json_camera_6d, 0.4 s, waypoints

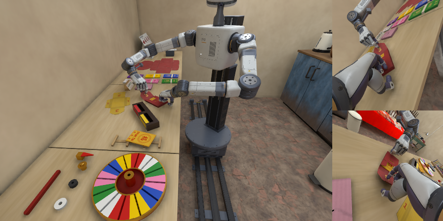R -165 -134 1135, 11 87 48, 71 27 -65, 21, tips 16 22 123, 16 72 122, 6 45 63, -10 43 56, -22 41 51. L 0 -45 1032, -15 72 68, 69 57 -45, 11, tips 17 -28 106, 17 -66 108, 6 -43 74, -10 -40 66, -22 -39 60. Base. Camera 525, -4 -84 -54
{"right": {"position": [-0.165, -0.134, 1.135], "rotation": [0.695, -0.412, 0.589, 0.710, 0.269, -0.650], "gripper": 0.021, "thumb": [0.016, 0.022, 0.123], "index": [0.016, 0.072, 0.122], "middle": [0.006, 0.045, 0.063], "ring": [-0.010, 0.043, 0.056], "little": [-0.022, 0.041, 0.051]}, "left": {"position": [0.000, -0.045, 1.032], "rotation": [0.710, -0.396, 0.582, 0.688, 0.567, -0.453], "gripper": 0.011, "thumb": [0.017, -0.028, 0.106], "index": [0.017, -0.066, 0.108], "middle": [0.006, -0.043, 0.074], "ring": [-0.010, -0.040, 0.066], "little": [-0.022, -0.039, 0.060]}, "base": [0.000, 0.000, 0.000]}

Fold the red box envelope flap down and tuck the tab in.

{"right": {"position": [-0.162, -0.115, 1.143], "rotation": [0.693, -0.409, 0.594, 0.721, 0.384, -0.576], "gripper": 0.027, "thumb": [0.016, 0.019, 0.123], "index": [0.016, 0.075, 0.122], "middle": [0.006, 0.045, 0.064], "ring": [-0.010, 0.043, 0.057], "little": [-0.021, 0.041, 0.051]}, "left": {"position": [0.001, -0.039, 1.035], "rotation": [0.711, -0.398, 0.581, 0.689, 0.560, -0.460], "gripper": 0.012, "thumb": [0.017, -0.029, 0.106], "index": [0.016, -0.067, 0.110], "middle": [0.006, -0.043, 0.074], "ring": [-0.010, -0.041, 0.065], "little": [-0.021, -0.039, 0.059]}, "base": [0.000, 0.000, 0.000]}
